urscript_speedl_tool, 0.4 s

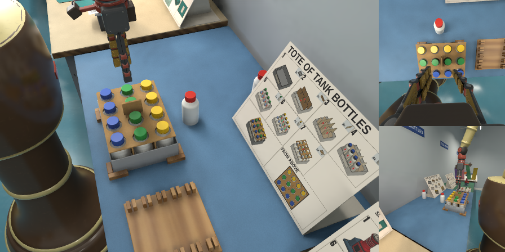R -168 510 656, 1 100 -1, 32 -1 -95, 60. Base. Camera 777, 0 75 66, 100 0 0

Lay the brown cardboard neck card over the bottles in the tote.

halt
